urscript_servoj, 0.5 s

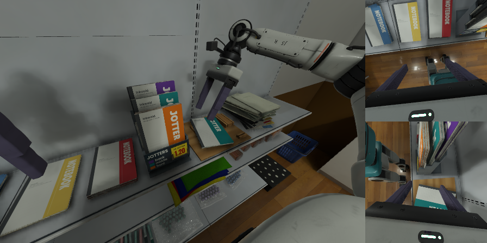R joints 125 62 -110 86 -52 92 -51, 461 -302 174, -2 42 -91, 97 -20 -11, 94. L joints 149 39 -109 107 -43 97 -117, 334 166 263, 0 0 -100, 0 -100 0, 128. Torso joints 392. Base. Head -28 36. Camera 147 -41 417, 71 -38 -59, -47 -88 0
servoj([2.1754, 1.0770, -1.9255, 1.4999, -0.9045, 1.6120, -0.8932]) # right
rq_move(67) # right
servoj([2.5930, 0.6850, -1.9087, 1.8650, -0.7434, 1.7012, -2.0439]) # left
rq_move(0) # left
set_torso([0.392])
set_base([0.000, 0.000, 0.0000])
set_head([-0.4864, 0.6327])

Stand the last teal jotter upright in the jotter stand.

servoj([2.0986, 0.9989, -2.0764, 1.5268, -1.2467, 1.5159, -0.8494]) # right
rq_move(0) # right
servoj([2.5932, 0.6859, -1.9086, 1.8650, -0.7431, 1.7019, -2.0442]) # left
set_base([0.000, 0.000, 0.0004])
set_head([-0.4846, 0.6328])
